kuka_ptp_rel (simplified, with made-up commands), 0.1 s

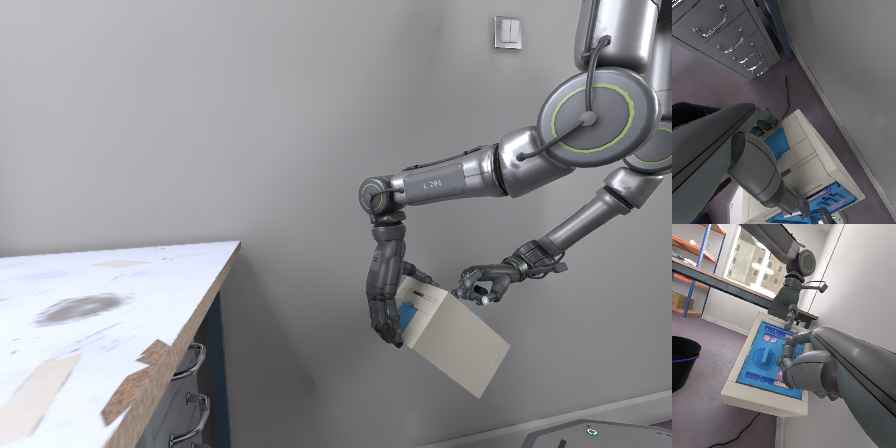R joints -2 -4 50 89 -60 -115, 370 -6 529, 10 61 -78, 51 65 57, 0, tips 39 93 113, 35 131 144, 6 48 76, -12 45 70, -26 45 65. L joints 4 -6 80 -1 -86 64, 437 144 571, -31 -60 -74, -34 -65 68, 114, tips 18 10 147, 25 -130 143, 5 -128 149, -15 -129 143, -33 -124 122. Torso joints 782. Camera 75 712 799, 71 -70 -7, -70 -71 -5

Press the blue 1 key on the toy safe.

R: PTP_REL {A1 0.58, A2 -0.12, A3 -1.29, A4 0.52, A5 0.22, A6 -0.88}
L: GRIP(105.9)
